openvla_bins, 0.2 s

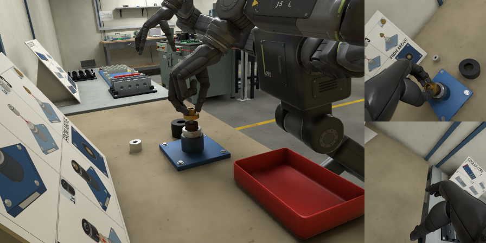R -86 -246 923, 7 94 35, -98 12 -14, 96, tips 15 -12 123, 21 106 124, 4 106 125, -13 107 122, -28 104 102. L 18 -33 606, 7 94 35, 100 -9 4, 14, tips 15 -31 124, 24 -60 125, 7 -59 125, -10 -41 60, -21 -40 55. Camera 295, -7 -94 -34

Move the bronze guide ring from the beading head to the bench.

128 128 128 128 128 128 255 128 128 128 128 128 128 128 128 128 128 128 128 128 128 128 123 111 118 128 128 128 0 128 127 127 128 128 128 128 128 128 128 127 127 127 128 127
